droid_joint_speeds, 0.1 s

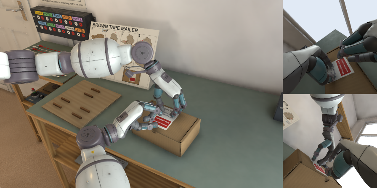R joints 20 26 -49 112 -70 -82 75, 609 -162 119, 69 -49 -54, 53 -17 83, 14, tips 21 33 153, 23 80 155, 9 54 92. L joints 69 13 -67 75 77 -63 -38, 695 -166 97, 1 1 -100, -4 100 0, 28, tips 22 -33 153, 30 -81 154, 6 -82 154. Torso joints 545. Base. Camera 56 -500 710, 66 47 -59, 54 -84 -6

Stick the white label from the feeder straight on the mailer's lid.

[0.00, 0.00, 0.00, 0.00, 0.00, 0.00, 0.00, 0.90, 0.000, 0.000, 0.000, 0.000, 0.000, 0.000, 0.000, 0.000, 0.000, 0.00, 0.00, 0.00, -0.01, 0.00, 0.00, -0.01, 0.76, 0.000, 0.000, 0.000, 0.000, 0.000, 0.000, 0.000, 0.000, 0.000, 0.000, 0.000, 0.000, 0.00]
